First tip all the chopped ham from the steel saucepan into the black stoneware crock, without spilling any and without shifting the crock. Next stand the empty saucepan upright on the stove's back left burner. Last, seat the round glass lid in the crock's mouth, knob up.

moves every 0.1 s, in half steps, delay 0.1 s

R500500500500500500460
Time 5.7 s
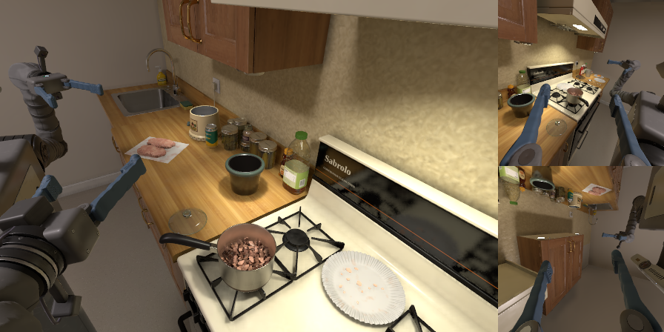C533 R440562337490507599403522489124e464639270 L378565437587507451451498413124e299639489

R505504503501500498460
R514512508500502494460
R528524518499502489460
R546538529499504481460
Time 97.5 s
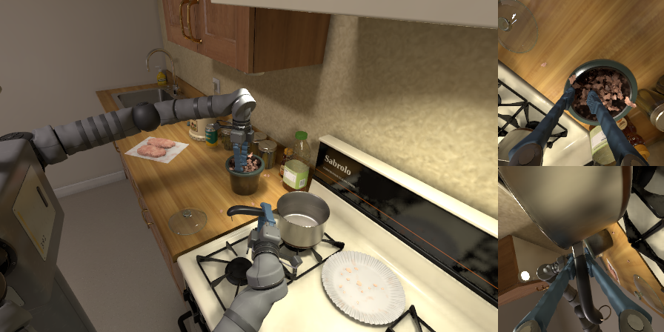C533 R514639403503506600470595495011e458653276 L494644466500600500536500593026e412593465

L504516509
L503518511500500500500
L504516516
L506500518
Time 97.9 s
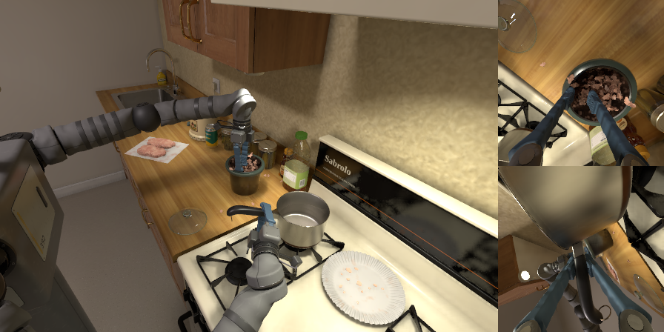C533 R513639403503506600470595495011e458653276 L495645466500600499536501593027e412593465

L504484518504504499500
L491470502502514499500
L477464484502526499500
L465478474500538500500
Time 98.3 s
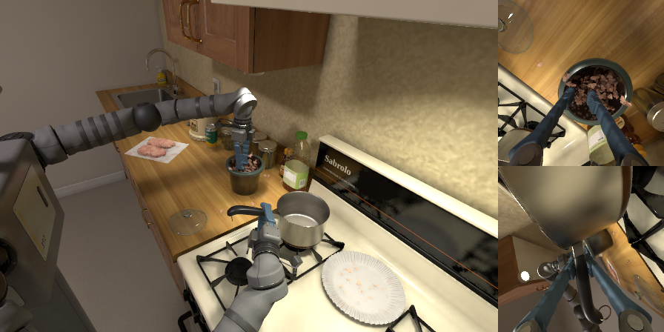C533 R514639403503506600470595495011e458653276 L495643469500600500538500592026e413592464

L459490468500544500500
L461500469500540500500
L467508475500532500500
L481514487499522502500
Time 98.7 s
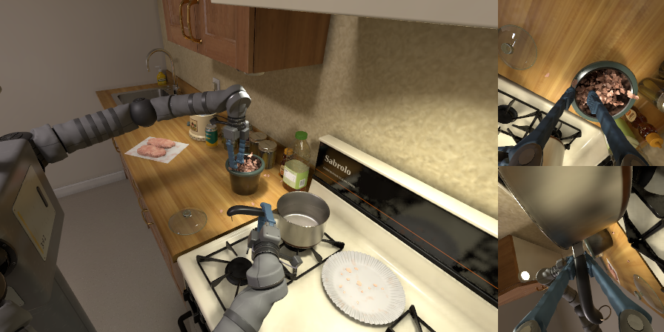C533 R514639403503506600470595495011e458653276 L489641464501600500557499582026e407591471

L493516496
L503514505
L508512510
L511506513
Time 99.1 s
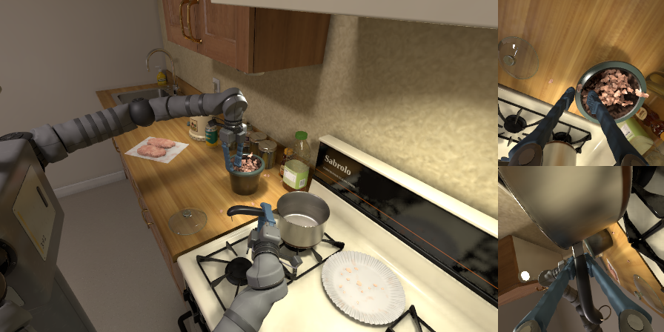C533 R514639403503506600470595495011e458653276 L488643463500600500564500577026e406592473

L513504514
L515500514
L514500516
L512502516
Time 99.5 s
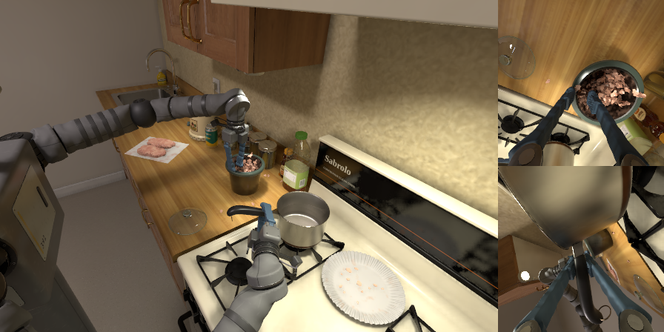C533 R514639403503506600470595495011e458653276 L489644465500600500564500577027e407592471

L510504515
L509508513
L509508513
L508512508
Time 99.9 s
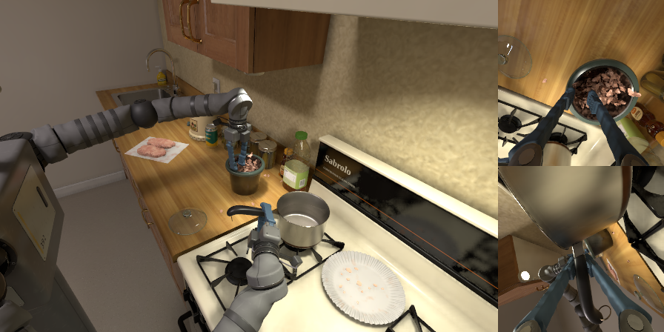C533 R514639403503506600470595495011e458653276 L491644467500600500564500577026e409592469

L506512508
L506518508
L508518508
L510508511
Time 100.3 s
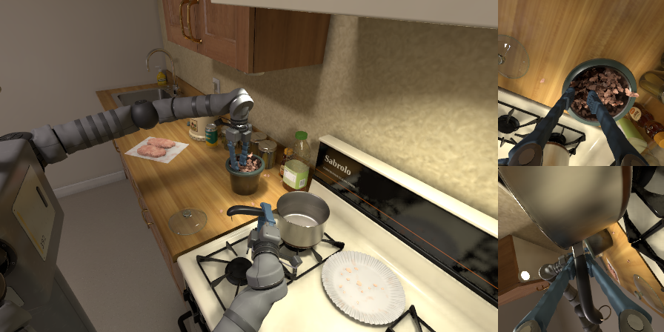C533 R514639403503506600470595495011e458653276 L492645469499600500564501577026e410592468

L510492511
L508472508
L505462505
L501468502
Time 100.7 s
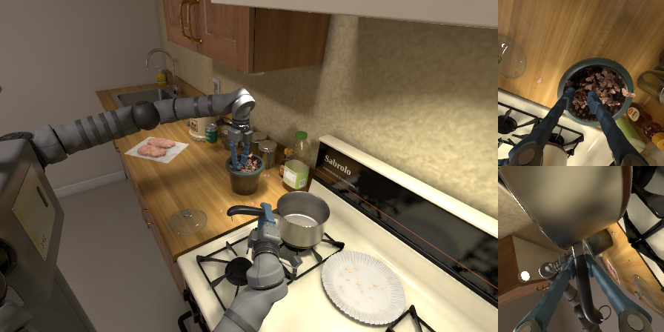C533 R514639403503506600470595495011e458653276 L494645470499600500564500576026e411591466

hold
L500492500
hold
hold
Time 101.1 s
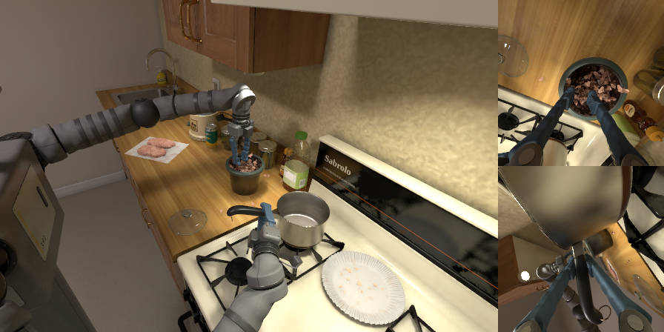C533 R514639403503506600470595495011e458653276 L494641470500600500564500577026e412589465

hold
L507500514503494497500
L515500529504486491500
L526500552510476484500
L536500569514468479500
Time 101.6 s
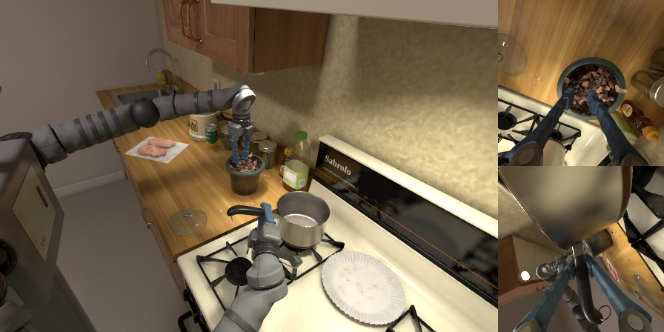C533 R514639403503506600470595495011e458653276 L495641472501600501562498578026e412589465

L541500581515464475500
L544500586517462475500
L538504576514466477500
L530508560513474483500
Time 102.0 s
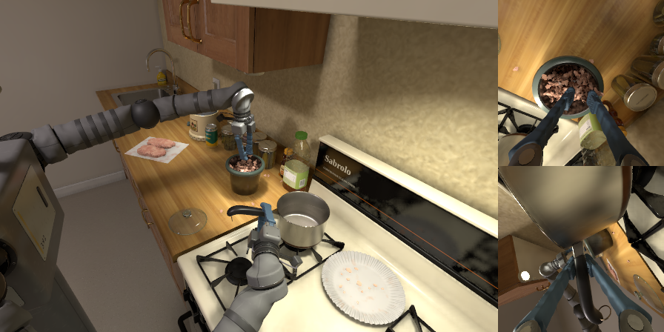C533 R514639403503506600470595495011e458653276 L500641483512599510546486587026e411591466

L518516536507484487500
L508520517
L501518502
L498514493
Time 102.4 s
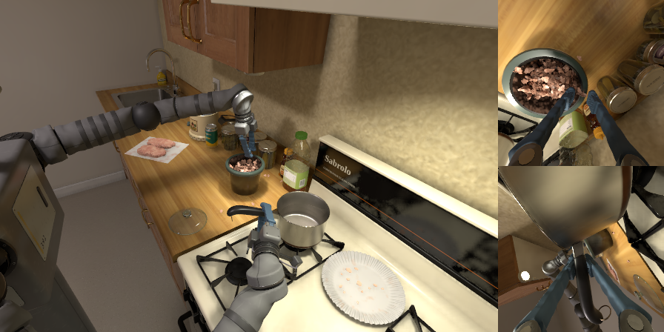C533 R514639403503506600470595495011e458653276 L504643491518597516535478591026e411593467

L495508486
L492506481
L491502479
L491502481
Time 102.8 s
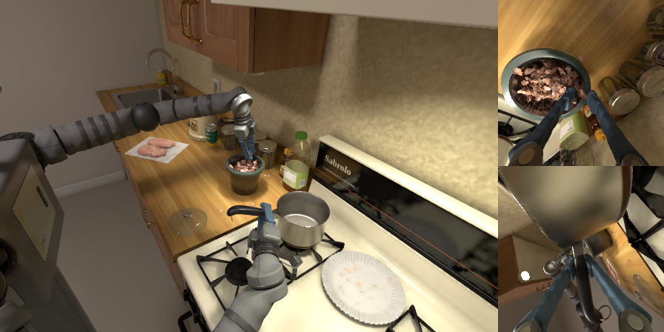C533 R514639403503506600470595495011e458653276 L504644489519597517534478591026e409594469

L492502481
L492504481
L494504484
L493506486
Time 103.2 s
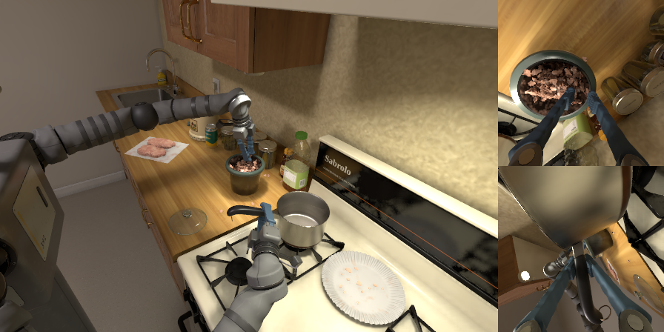C533 R514639403503506600470595495011e458653276 L503644486519597517534477591027e408595471

L495510488
L494512490
L496514493
L497516495
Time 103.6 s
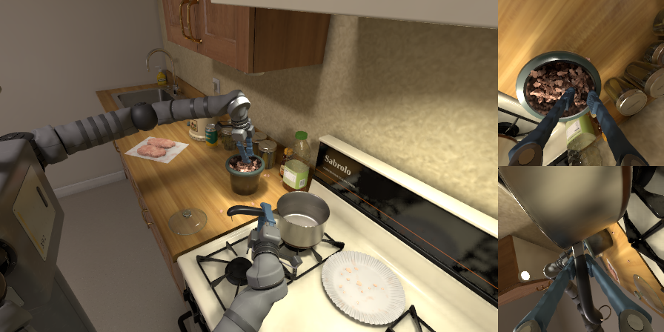C533 R514639403503506600470595495011e458653276 L502646484519597517534478591026e407595472

L499516496
L497518495
L496514491
L494508484
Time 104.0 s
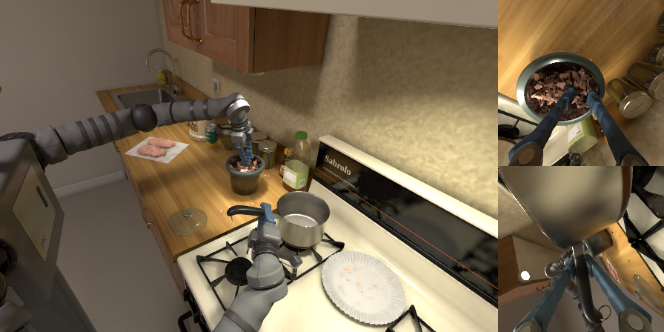C533 R514639403503506600470595495011e458653276 L501648483519597517534478591026e406597473

L492492481
L492476481
L492460483499504502500
L490452485499510504500
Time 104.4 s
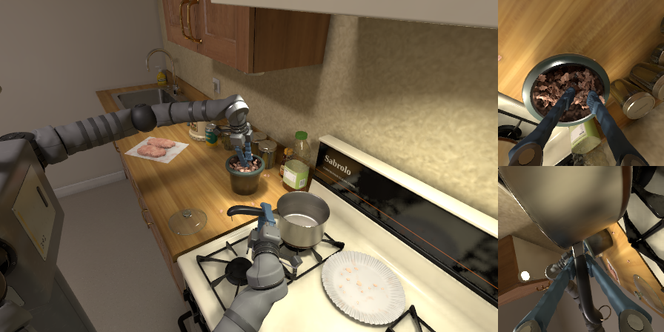C533 R514639403503506600470595495011e458653276 L500648481519597517534478591026e406597474

L484460481498520508500
L478474480495530511500
L471488476492540514500
L470494473492544516500
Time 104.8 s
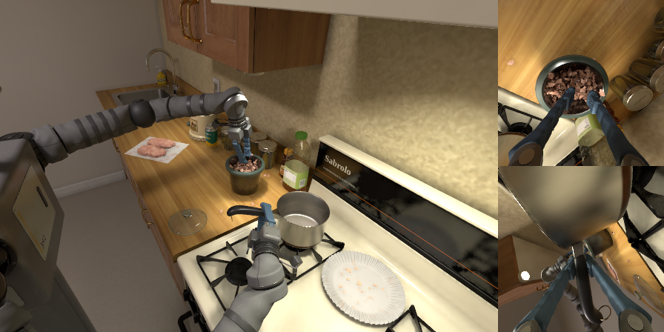C533 R514639403503506600470595495011e458653276 L498642478516598513545481587026e405592474

L468496471491546518500
L468496471493546519500
L468496471491546518500
L468496473492546516500
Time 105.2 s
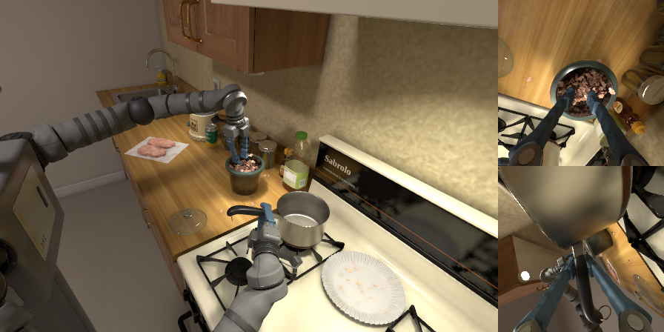C533 R514639403503506600470595495011e458653276 L493641473509599506567489574026e405590474

L469500475492544514500
L475506479495538513500
L483512485495526511500
L494516492
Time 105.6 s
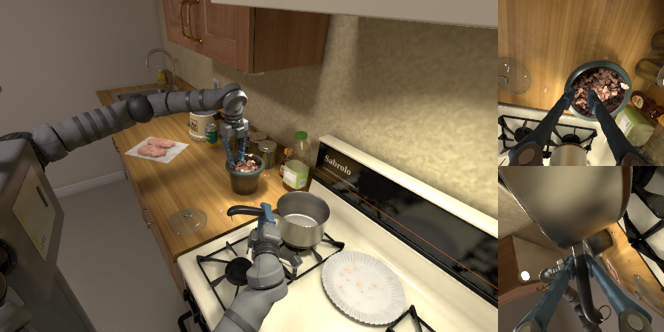C533 R514639403503506600470595495011e458653276 L489641470503600501581497559026e404589474

L500518500499506504500
L505514503
L509510506
L511508507
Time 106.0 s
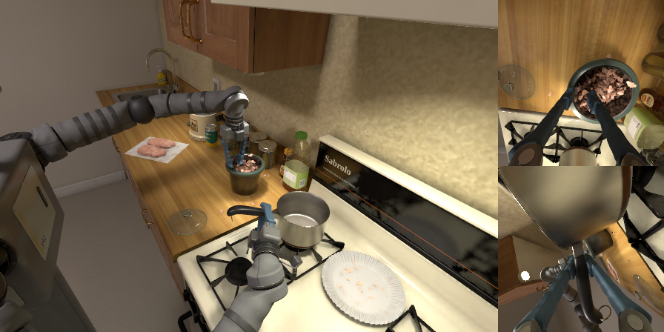C533 R514639403503506600470595495011e458653276 L488643469500600500585500553026e406589473

L511510507
L511512507
L509514506
L507516506
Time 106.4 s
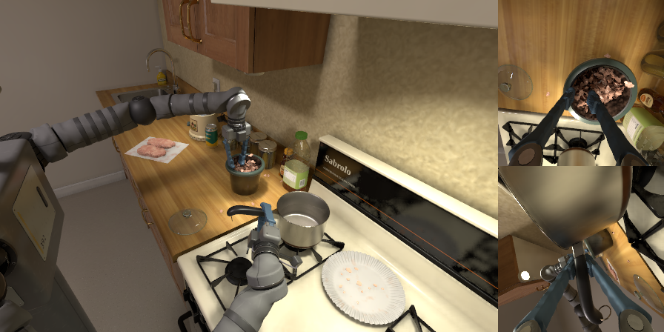C533 R514639403503506600470595495011e458653276 L490644470500600500585500553026e407590471

L505522505
L505526503
L509528506
L513526507502500499503
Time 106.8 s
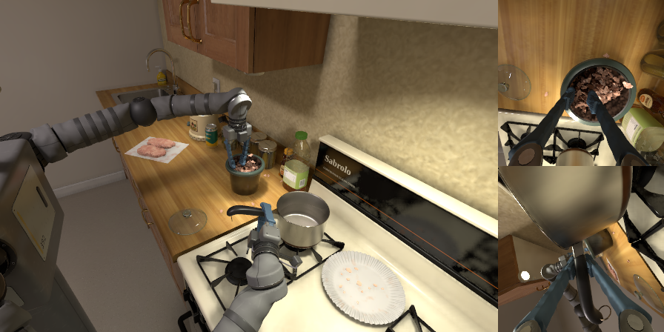C533 R514639403503506600470595495011e458653276 L491646471500600499585501553026e408590470

L516514508
L522506512
L522490512501500498500
L513468507
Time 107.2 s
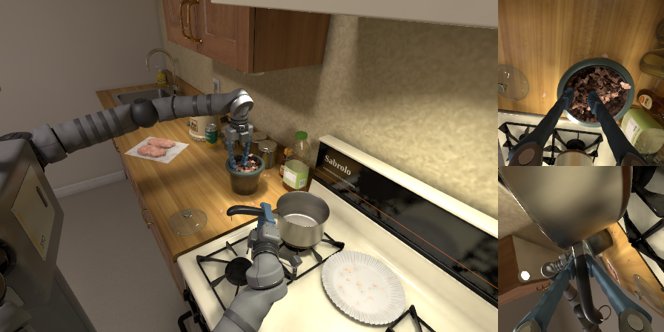C533 R514639403503506600470595495011e458653276 L493647472499600500585501553029e411591466

L505454503
L503464503
R500498500 L502476501
hold
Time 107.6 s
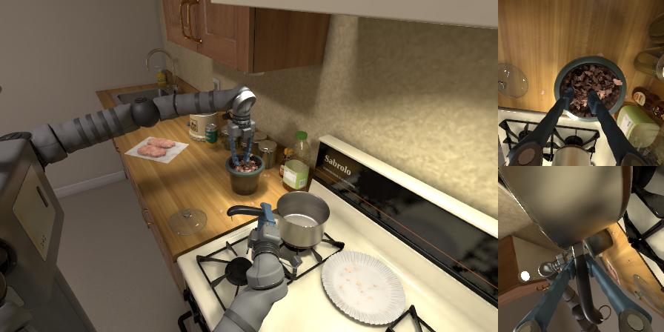C533 R514639403503506600470595495011e458653276 L494642473500600500585500553029e412587464

L500494500
hold
hold
L503500505501494496500
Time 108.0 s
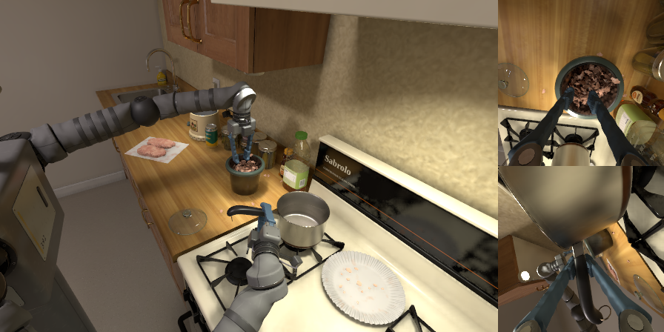C533 R514639403503506600470595495011e458653276 L494640473500600500585500553029e412587464

L507500512503486495500
L513502520504474491500
L518502527505464487500
L520502532504458485500
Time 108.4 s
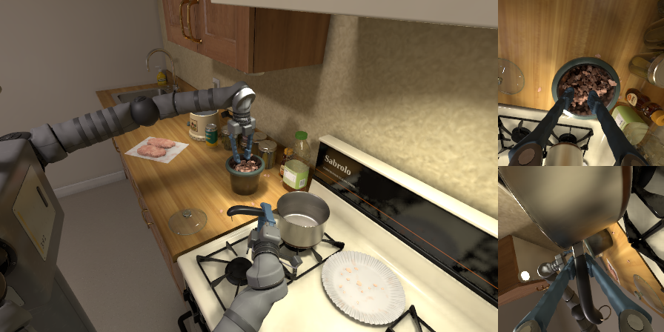C533 R514639403503506600470595495011e458653276 L496640475503600501580497560029e412587465

L520502534505456483500
L522500533505456483500
L522502535507456483500
L522502535507456483500
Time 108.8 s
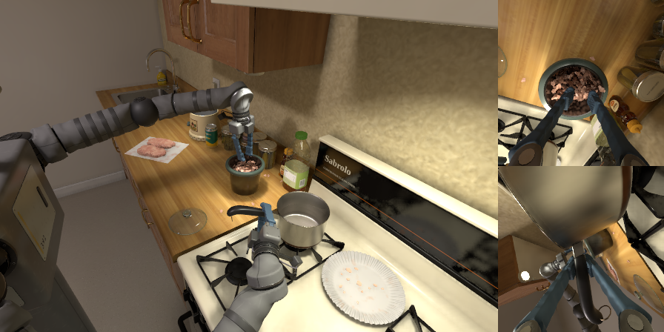C533 R514639403503506600470595495011e458653276 L499641481512599506560488579029e409589468

L520502532507456483500e495520511
L517506529506462485500
L515508522503470488500
L509516515502482492500
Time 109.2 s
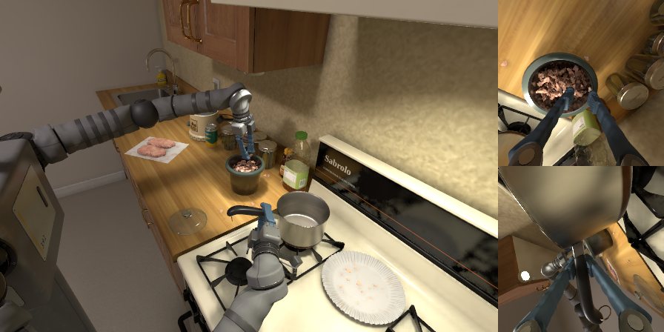C533 R514639403503506600470595495011e458653276 L502641485517598512543481589029e409591469

L503518505501490496500
L500518500
L499514498
L497510495
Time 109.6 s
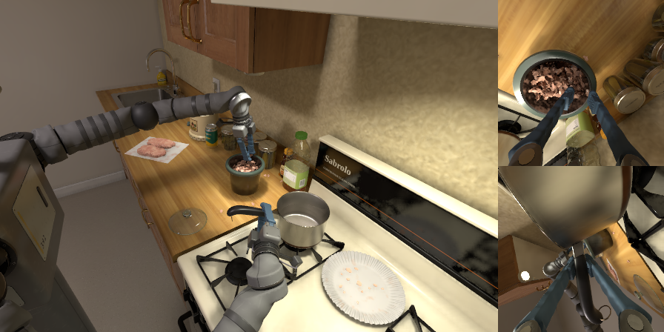C533 R514639403503506600470595495011e458653276 L503644486519597514537480591029e408594470

hold
hold
hold
hold
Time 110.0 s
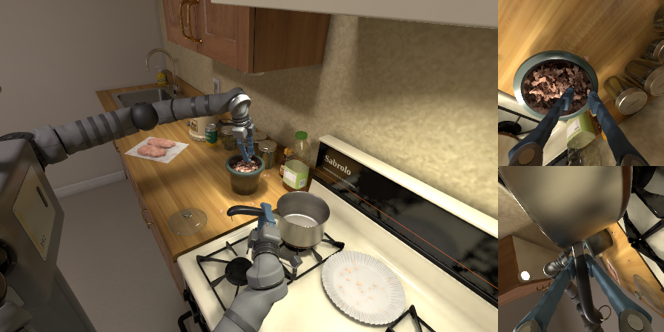C533 R514639403503506600470595495011e458653276 L502645486519597514537480591029e408595471

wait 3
L499504498
hold
L497506495
L498506493
L496508493
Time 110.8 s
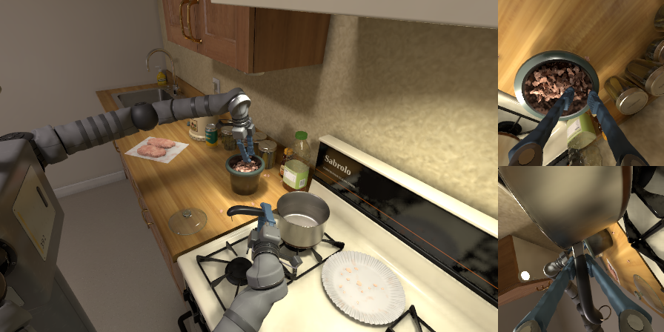C533 R514639403503506600470595495011e458653276 L502645485519597514537480591029e408595471

L496510493
L497512495
L497512495
L499514496
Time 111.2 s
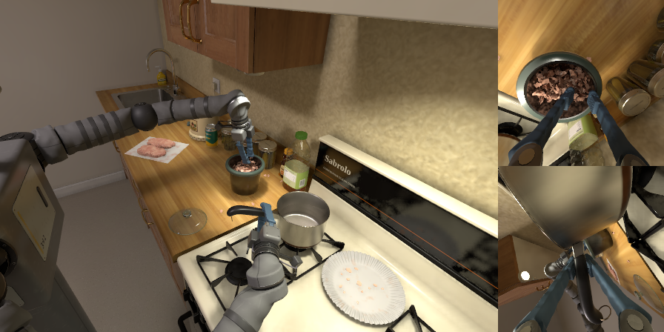C533 R514639403503506600470595495011e458653276 L502646484519597514537480591029e407596472

L499516496
L499518496
L496522491
L494520484
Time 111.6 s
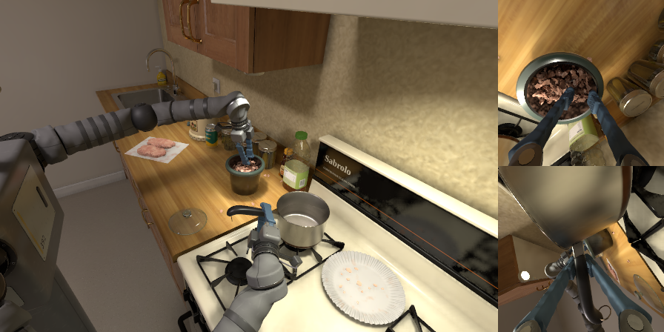C533 R514639403503506600470595495011e458653276 L502647484519597515536479591029e406596473

L490516477
L490500475
L492468481
L493452486
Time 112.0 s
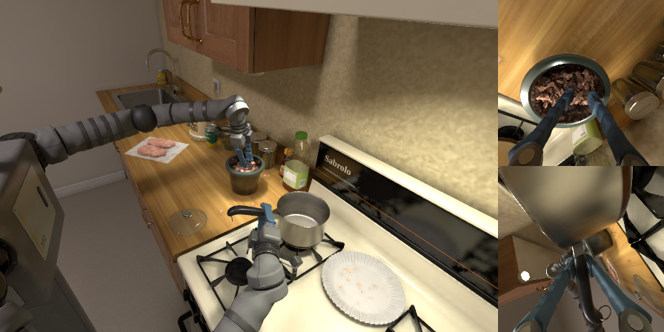C533 R514639403503506600470595495011e458653276 L501649481519597515537479591029e406598474

L496452491
L497460495
L499472498
L500484500
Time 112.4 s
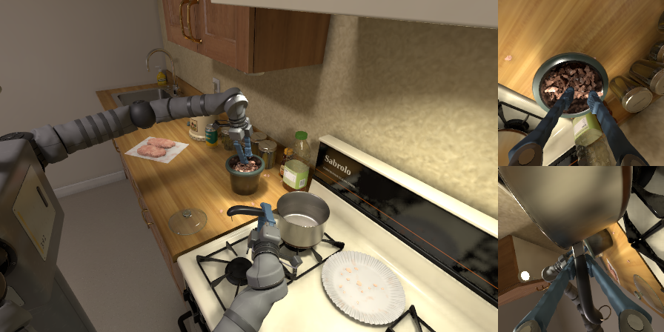C533 R514639403503506600470595495011e458653276 L500642479519597514537480591029e405594474

hold
hold
hold
hold
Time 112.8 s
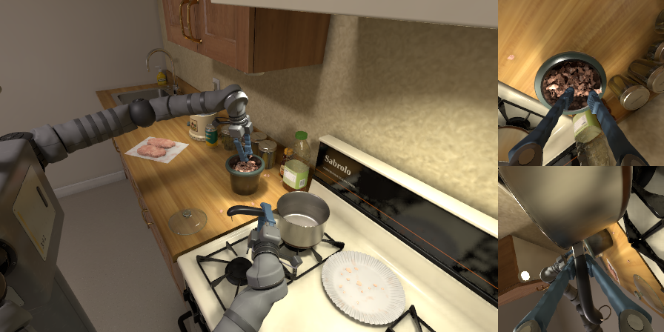C533 R514639403503506600470595495011e458653276 L500640479519597514537480591029e405592474

L499500502501512502490
L501500502505528505500
L502500507508548508500
L504502507512566511500
L504502509513576512500
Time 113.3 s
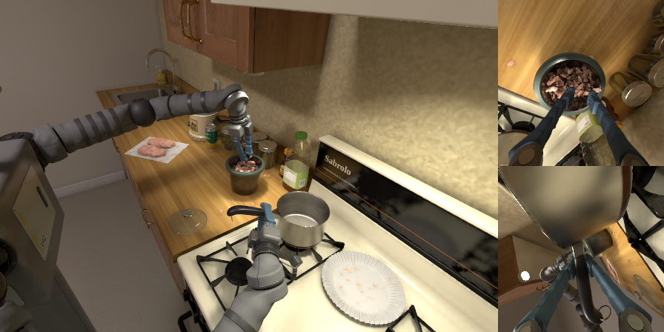C533 R514639403503506600470595495011e458653276 L500640480518597513548479585020e406592473

L506502510513582512500
L505500512513584514500
L505500512513584514500
L505500512513584514500
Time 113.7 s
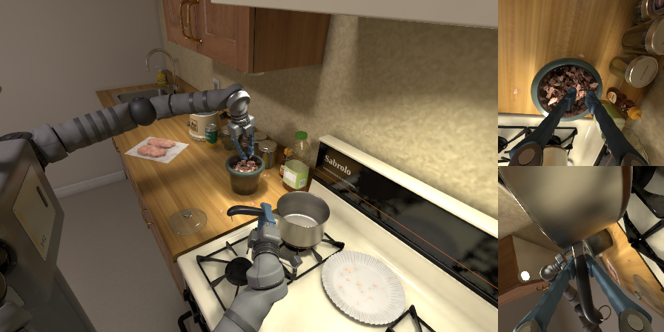C533 R514639403503506600470595495011e458653276 L501641481517598513580479556019e407590471

L505502512513584514500
L505502512515584514500
L505502512515584512500
L503500511513584512500
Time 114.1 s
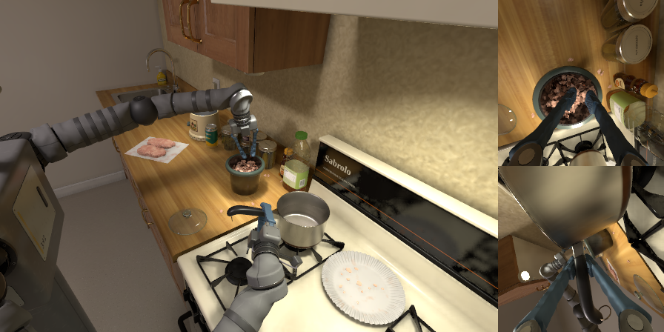C533 R514639403503506600470595495011e458653276 L502641483515598512598483514019e409588468

L503502511513580512500
L504508509512566511500
L504516507508548508500
L503522505505528505500
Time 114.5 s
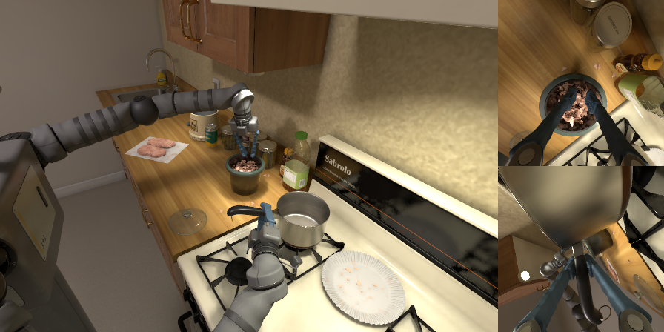C533 R514639403503506600470595495011e458653276 L502641485514598513594491467019e411587465

L499526502
L500526500
L500524500
L500518500
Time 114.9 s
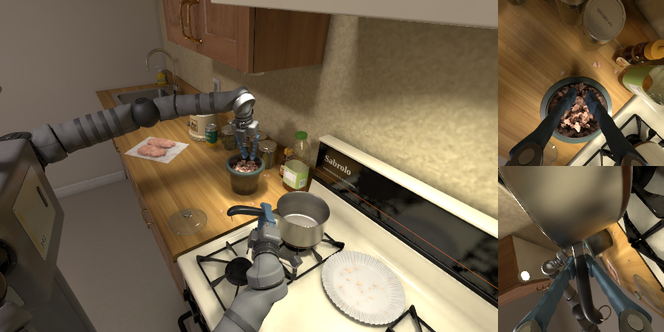C533 R514639403503506600470595495011e458653276 L502645485513598513591494459019e411590465

L500514500500500500493
L499508502
hold
hold
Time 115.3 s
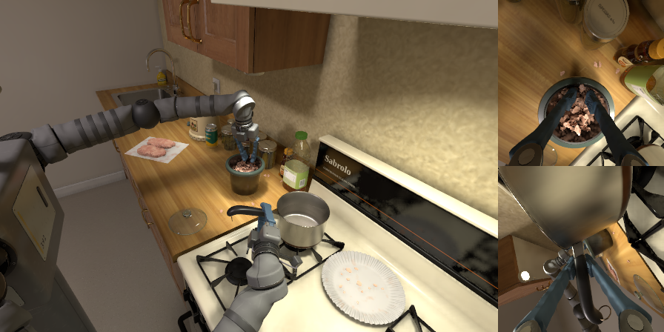C533 R514639403503506600470595495011e458653276 L503648485513598514591493459019e411590466

hold
hold
L500500500500500500496
hold
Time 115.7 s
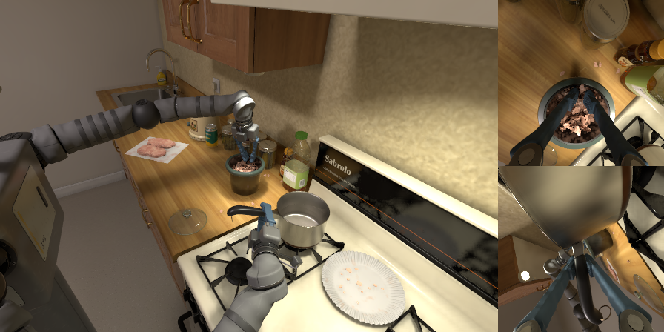C533 R514639403503506600470595495011e458653276 L503648486513598513591493459012e411591466

L501500502
hold
L500500500
L499500498
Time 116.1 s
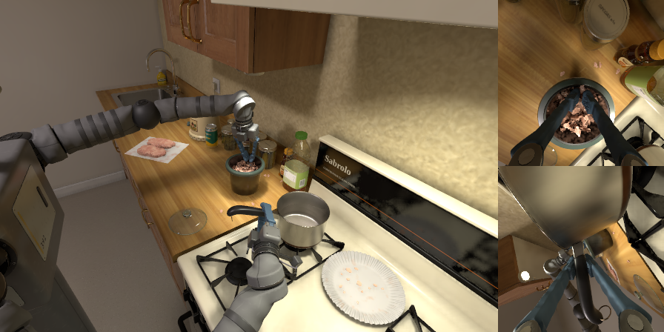C533 R514639403503506600470595495011e458653276 L503648486513598513591494459006e412591465

L497500495
L494500490
L493500486
L491500479
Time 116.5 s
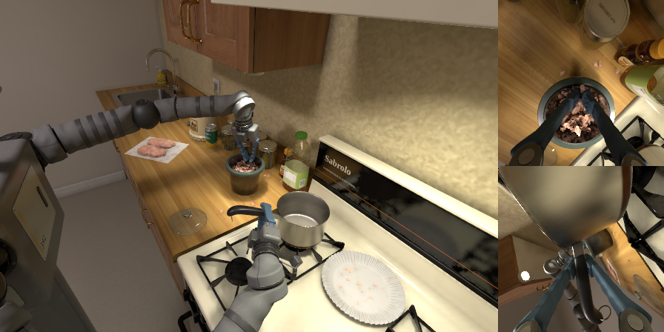C533 R514639403503506600470595495011e458653276 L502648485513598514591494459006e411591466

L490500477
L488500476
L489502480500500500522
L493502488
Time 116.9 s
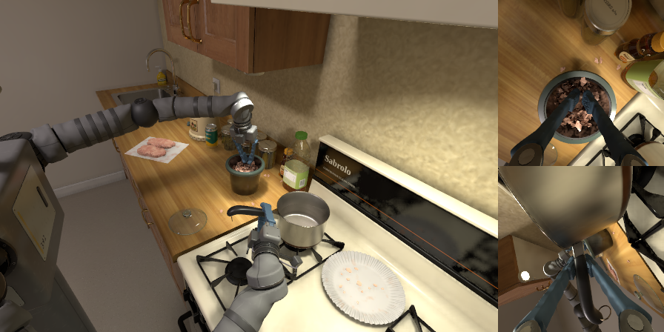C533 R514639403503506600470595495011e458653276 L501648482513598514591493459006e409590469

L496500493
hold
L499498498
L500488500
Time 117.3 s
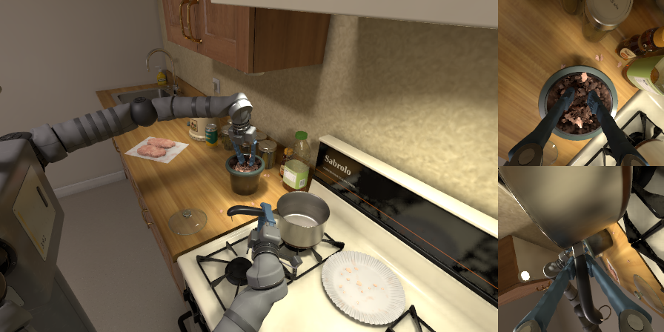C533 R514639403503506600470595495011e458653276 L500648480513598514591493459028e408590470

L500476500
L500460500
L500452500
L500456500
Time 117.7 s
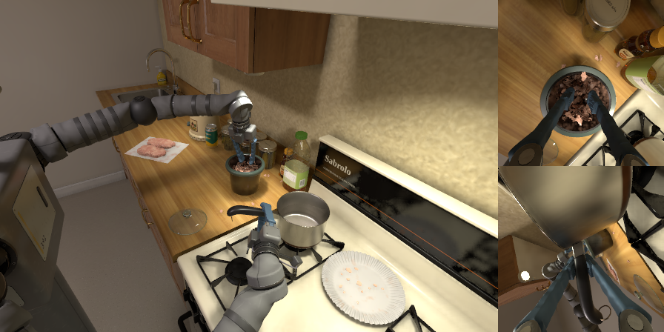C533 R514639403503506600470595495011e458653276 L500645480513598514591494459028e408589470

L500468500
hold
hold
hold
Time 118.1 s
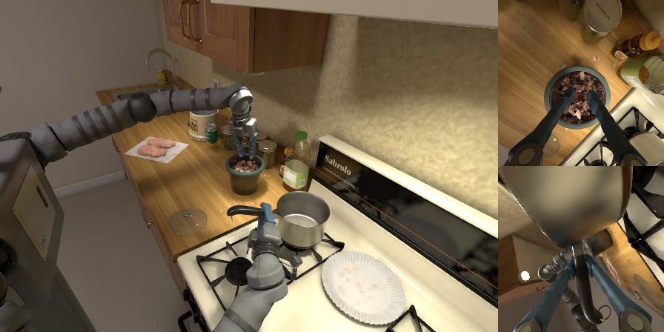C533 R514639403503506600470595495011e458653276 L500639480513598514591493458028e409585468

hold
L499502504499494498480
L500504508497486497500
L502508515495476495500
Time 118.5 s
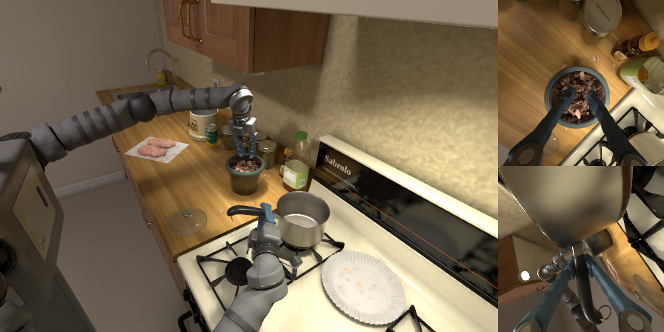C533 R514639403503506600470595495011e458653276 L500639481514598513592493461027e408585468

L503510521493466494500
L504510524493460494500
L504512526493458494500
L505516520495466495500
